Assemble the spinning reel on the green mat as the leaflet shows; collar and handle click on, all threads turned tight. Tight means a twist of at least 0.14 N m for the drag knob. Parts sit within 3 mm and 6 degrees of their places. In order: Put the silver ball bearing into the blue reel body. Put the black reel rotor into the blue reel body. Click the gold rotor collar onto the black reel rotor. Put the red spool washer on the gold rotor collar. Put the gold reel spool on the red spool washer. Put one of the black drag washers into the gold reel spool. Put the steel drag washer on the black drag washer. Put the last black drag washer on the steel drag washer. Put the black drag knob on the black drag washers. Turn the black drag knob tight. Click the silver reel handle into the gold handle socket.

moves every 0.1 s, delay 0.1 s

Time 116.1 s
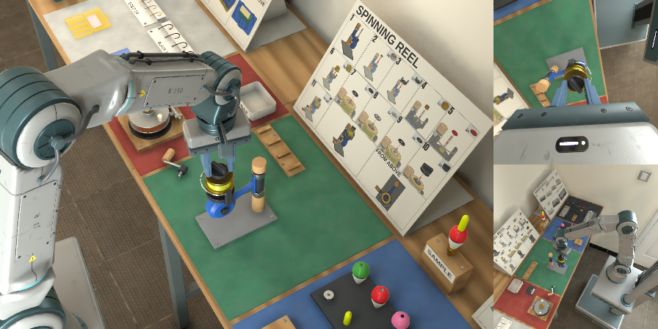C552 R489747443500600500401500489032e437649385

R500500500500554500500
R500500500500554500500
R500500500500553501500
R500500500500553501500
R500500500500554501500
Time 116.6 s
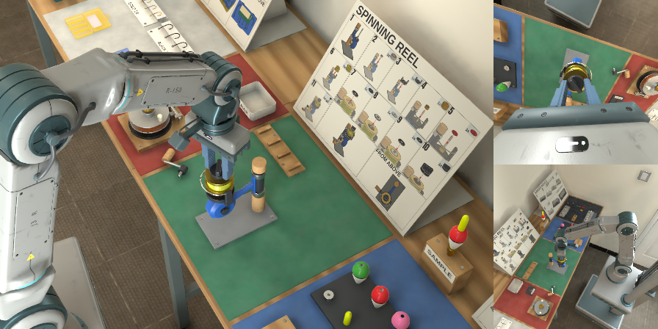C552 R489747443500600501428500569032e436649386

R500500501500554500500
R500500501500554500500
R500500501500554501500
R500500501500553501500
R500500500500553500500
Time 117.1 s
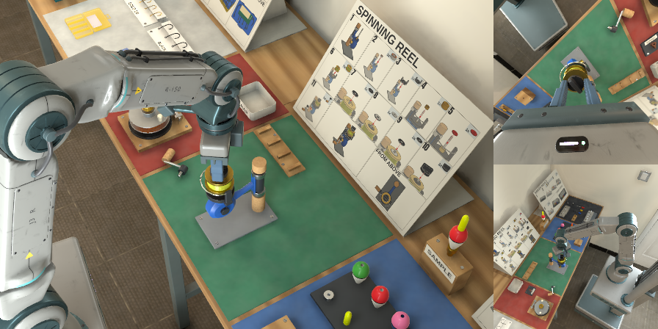C552 R489747443500600500517500598032e435649387

R500500501500554500500
R500500501500554500500
R500500501499553500500
R500500501499553500500
R500500501500554500500
